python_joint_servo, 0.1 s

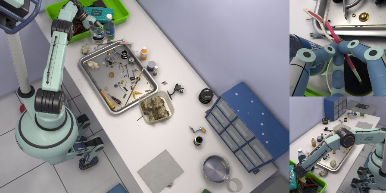R joints -54 64 52 -54 91 -78, 457 381 84, 40 -68 -61, -69 21 -69, 0, tips 0 -4 146, 8 5 145, -7 5 146. Torso joints 197. Camera -45 -685 1513, 30 34 -89, 83 -55 7
arm.servo_j([-0.949, 1.110, 0.906, -0.947, 1.580, -1.362])
arm.gripper.move(0.000)
arm.move_thumb(0.000, -0.004, 0.146)
arm.move_index(0.008, 0.005, 0.145)
arm.move_middle(-0.007, 0.005, 0.146)
torso.move(0.197)

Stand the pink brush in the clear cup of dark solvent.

arm.servo_j([-0.949, 1.109, 0.908, -0.947, 1.578, -1.361])
arm.gripper.move(0.003)
arm.move_thumb(0.000, -0.013, 0.146)
arm.move_index(0.012, 0.007, 0.145)
arm.move_middle(-0.011, 0.007, 0.145)
